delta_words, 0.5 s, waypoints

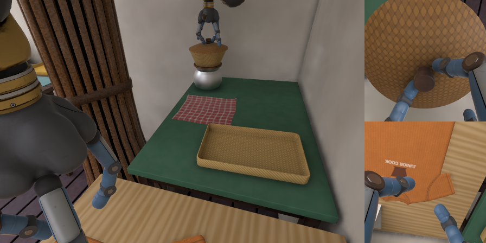R -173 261 181, 0 100 0, 80 0 60, 52, tips 0 -36 179, 146 0 158, 0 35 179, -146 0 158. L 144 267 1327, 0 100 0, -90 0 -43, 35, tips 0 29 177, 122 0 174, 0 -26 177, -122 0 174. Base. Camera 565, -3 54 84, 100 6 0

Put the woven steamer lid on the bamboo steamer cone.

R right 0 tipaway 0 open 1t500501500i501500500m500500500r499500500 L down 1 open 12t500504500i520500487m500498498r480500487 B500500500
